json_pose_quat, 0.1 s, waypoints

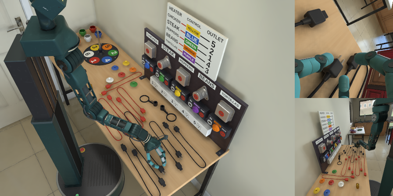R 509 -299 53, 41 -74 -53, -63 -65 43, 39, tips 0 -28 152, 24 14 152, -24 14 152. Base. Camera 362 -954 1308, 6 68 -73, 100 -8 1
{"arm": {"position": [0.509, -0.299, 0.053], "rotation": [0.346, 0.843, -0.235, 0.338], "gripper": 0.039, "thumb": [0.000, -0.028, 0.152], "index": [0.024, 0.014, 0.152], "middle": [-0.024, 0.014, 0.152]}, "base": [0.000, 0.000, 0.000]}

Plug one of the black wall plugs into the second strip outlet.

{"arm": {"position": [0.505, -0.308, 0.028], "rotation": [0.348, 0.840, -0.240, 0.340], "index": [0.025, 0.014, 0.152], "middle": [-0.025, 0.014, 0.152]}}
